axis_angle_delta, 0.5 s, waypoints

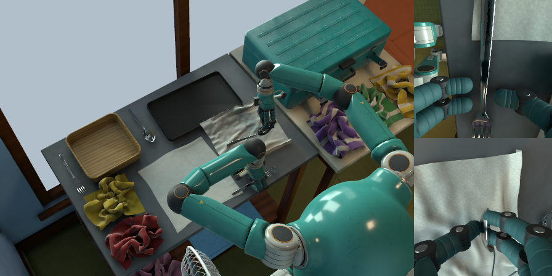R 552 -79 829, -41 14 -90, -89 15 43, 0, tips 0 -10 143, 12 8 145, -12 4 146. L 394 83 783, -7 -5 -100, 100 -2 -6, 21, tips 0 19 129, 12 -18 130, -12 -18 130. Base. Camera -211 707 2466, 43 -29 -85, -53 -85 2

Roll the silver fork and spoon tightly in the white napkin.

right position: 0.3 0.1 -2.1; rotation: 0.07 -0.12 0.99 0.5; thumb: 0.0 1.4 -0.6; index: 0.0 -1.0 -0.5; middle: 0.0 -1.9 -1.1
left position: 0.0 0.0 -0.5; gripper: 2.1; thumb: 0.0 0.0 0.0; index: 0.0 0.0 0.0; middle: 0.0 0.0 0.0
base: 0.0 0.0 0.0
